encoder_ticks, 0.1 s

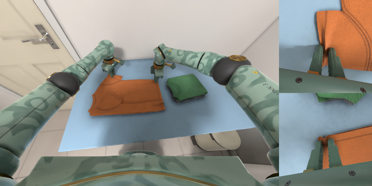R joints 89 14 -98 58 -121 90 -75, 601 -114 15, 1 -1 -100, -100 -7 -1, 12. L joints 74 9 -53 39 80 -108 -60, 652 197 15, 4 7 -100, -90 44 0, 12. Torso joints 284. Base. Head 0 56. Camera 159 0 507, 56 0 -83, 0 -100 0
3055,2208,931,2708,676,3067,1193,12,2895,2155,1445,2495,2958,823,1367,12,284,0,0,2048,2048,2685

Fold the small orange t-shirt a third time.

3054,2212,930,2719,674,3066,1201,9,2889,2161,1447,2507,2964,814,1374,9,283,0,0,2048,2049,2685
